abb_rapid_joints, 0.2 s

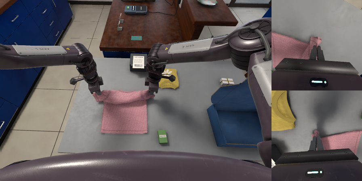R joints 93 13 -128 76 -55 14 72, 518 -94 72, -5 0 -100, -99 10 5, 2. L joints 92 33 -125 82 -56 10 65, 517 214 71, -4 -4 -100, 97 25 -5, 3. Torso joints 829. Base. Head 0 57. Camera 127 1 706, 54 0 -84, 0 -100 0
T_ROB_R: MoveAbsJ [93.5,12.9,-127.9,76.2,-55.4,13.8,71.6], vmax, fine, tool0;
T_ROB_R: g_MoveTo 2.5;
T_ROB_L: MoveAbsJ [92.4,33.4,-125.0,81.9,-56.1,9.5,64.7], vmax, fine, tool0;
T_ROB_L: g_MoveTo 3.4;
Set_torso [829.1];
Set_base [0.0,0.0,0.0];
Set_head [-0.1,57.3];

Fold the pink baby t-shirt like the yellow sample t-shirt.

T_ROB_R: MoveAbsJ [89.2,12.1,-125.6,70.6,-55.8,10.8,67.8], vmax, fine, tool0;
T_ROB_R: g_MoveTo 0.0;
T_ROB_L: MoveAbsJ [89.7,30.0,-125.4,76.4,-54.6,8.6,65.1], vmax, fine, tool0;
T_ROB_L: g_MoveTo 1.8;
Set_torso [827.7];
